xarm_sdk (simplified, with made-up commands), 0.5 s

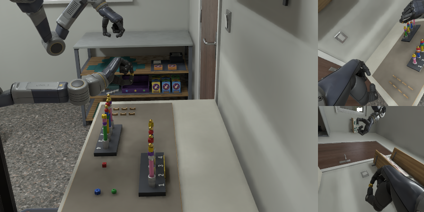R 535 -37 1063, 88 35 -32, -3 71 70, 2, tips 18 34 106, 19 57 107, 6 45 62, -10 42 56, -22 42 50. L 420 323 1120, 0 0 -100, -93 37 0, 14, tips 17 -27 107, 17 -67 107, 7 -43 74, -10 -40 66, -22 -39 60. Base. Camera 631 -1271 1462, -1 92 -39, 100 0 -3
right.set_servo_cartesian([534.5, -36.9, 1063.0, 114.6, 39.6, 127.9])
right.set_gripper_position(20)
right.move_thumb(17.9, 34.0, 106.3)
right.move_index(18.6, 57.4, 107.5)
right.move_middle(6.0, 45.2, 62.4)
right.move_ring(-9.8, 42.0, 56.0)
right.move_little(-21.9, 41.8, 50.5)
left.set_servo_cartesian([420.2, 322.7, 1119.8, 179.8, -0.1, -111.6])
left.set_gripper_position(123)
left.move_thumb(17.4, -26.5, 106.6)
left.move_index(17.4, -67.5, 107.4)
left.move_middle(6.5, -43.3, 73.9)
left.move_ring(-9.7, -40.2, 65.6)
left.move_little(-21.5, -38.8, 59.7)
base.move(0.0, 0.0, 0.0)

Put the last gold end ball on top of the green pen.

right.set_servo_cartesian([535.3, -71.5, 1060.3, 113.5, 29.1, 109.2])
right.set_gripper_position(0)
right.move_thumb(18.5, 38.4, 104.1)
right.move_index(19.4, 53.5, 105.7)
right.move_middle(6.1, 44.8, 62.6)
right.move_ring(-9.9, 41.8, 56.3)
right.move_little(-21.5, 41.8, 50.3)
left.set_servo_cartesian([420.2, 322.7, 1119.9, 179.8, 0.0, -111.6])
left.set_gripper_position(127)
left.move_thumb(17.4, -26.6, 106.6)
left.move_middle(6.5, -43.3, 74.0)
left.move_ring(-9.7, -40.2, 65.7)
left.move_little(-21.4, -38.8, 59.7)
base.move(-0.2, 0.2, 0.0)
